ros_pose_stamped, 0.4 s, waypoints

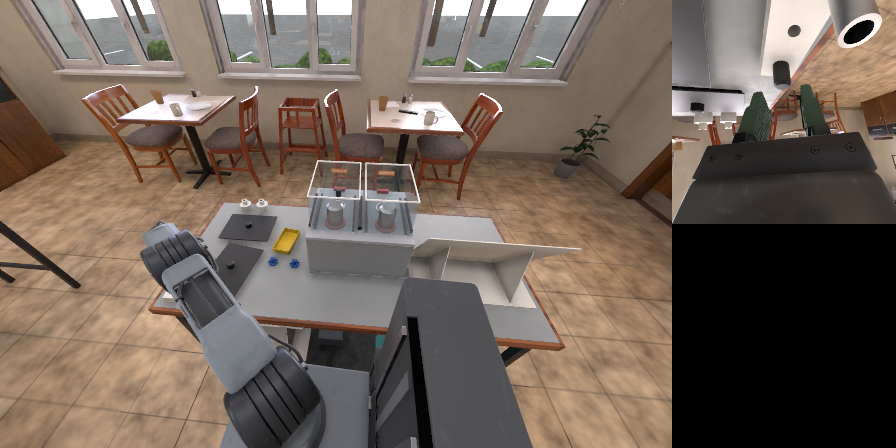R 586 -451 828, 24 -42 -87, 86 51 0, 38. Base. Head -83 43. Camera -50 84 1529, 9 -73 -68, -99 -12 0
pose: {position: {x: 0.5864, y: -0.4508, z: 0.8276}, orientation: {x: 0.479, y: 0.841, z: -0.126, w: 0.217}}
gripper: {position: 0.0384}
base: {forward: 0.0000, left: 0.0000, turn_left: 0.000}
head: {pan: -1.451, tilt: 0.750}

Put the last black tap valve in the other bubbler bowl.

pose: {position: {x: 0.5861, y: -0.4532, z: 0.7923}, orientation: {x: 0.478, y: 0.842, z: -0.120, w: 0.219}}
base: {forward: 0.0001, left: 0.0000, turn_left: 0.000}
